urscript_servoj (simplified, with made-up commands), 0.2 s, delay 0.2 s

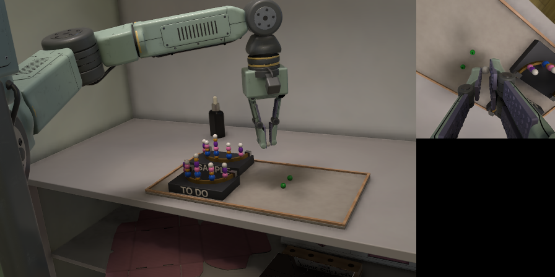R joints -17 99 85 85 82 95 89, 741 -253 126, 1 0 -100, -38 93 -1, 11. Torso joints 483. Base. Camera -147 -409 431, 90 29 -32, 28 -96 -8
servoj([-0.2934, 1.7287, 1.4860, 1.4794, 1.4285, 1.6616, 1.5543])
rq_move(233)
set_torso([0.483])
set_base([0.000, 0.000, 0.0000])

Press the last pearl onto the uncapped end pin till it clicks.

servoj([-0.5804, 1.7149, 1.4548, 1.6309, 1.4203, 1.6748, 1.7746])
rq_move(238)
